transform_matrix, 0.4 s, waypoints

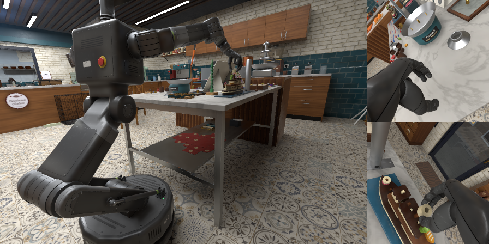R 644 -493 974, 0 0 -100, 26 -96 0, 19, tips 15 27 125, 24 62 126, 6 61 125, -10 42 56, -22 42 51. L 460 230 952, 0 0 -100, -94 34 0, 48, tips 15 -15 125, 24 -78 126, 6 -78 126, -9 -40 66, -21 -39 59. Base. Camera -561 -659 934, 87 42 -27, 43 -90 -4
right matrix: 0.964 0.265 0.004 0.644 0.265 -0.964 -0.003 -0.493 0.004 0.004 -1.000 0.974; gripper: 0.019; thumb: 0.015 0.027 0.125; index: 0.024 0.062 0.126; middle: 0.006 0.061 0.125; ring: -0.010 0.042 0.056; little: -0.022 0.042 0.051
left matrix: -0.341 -0.940 0.003 0.460 -0.940 0.341 0.000 0.230 -0.001 -0.003 -1.000 0.952; gripper: 0.048; thumb: 0.015 -0.015 0.125; index: 0.024 -0.078 0.126; middle: 0.006 -0.078 0.126; ring: -0.009 -0.040 0.066; little: -0.021 -0.039 0.059
base: 0.000 0.000 0.000

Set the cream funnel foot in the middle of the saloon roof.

right matrix: 0.964 0.265 -0.003 0.640 0.265 -0.964 -0.019 -0.493 -0.008 0.017 -1.000 0.965; gripper: 0.004; thumb: 0.017 0.040 0.121; index: 0.023 0.054 0.124; middle: 0.006 0.057 0.123; ring: -0.010 0.042 0.057; little: -0.021 0.042 0.051
left matrix: -0.341 -0.940 0.003 0.460 -0.940 0.341 -0.001 0.231 0.000 -0.003 -1.000 0.952
